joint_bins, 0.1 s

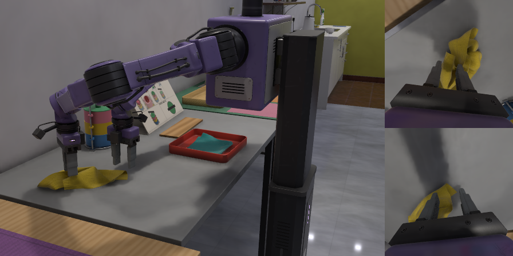R joints 77 -16 71 63 -70 -84 21, 405 171 52, 0 1 -100, -100 9 0, 50. L joints 73 58 85 93 -76 -84 -65, 508 309 63, 0 0 -100, 80 -60 0, 36. Torso joints 824. Base. Camera -304 1262 577, 38 -88 -30, -92 -40 1

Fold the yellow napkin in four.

124 127 127 124 125 130 126 135 126 127 127 126 126 131 127 98 128 128 128 128
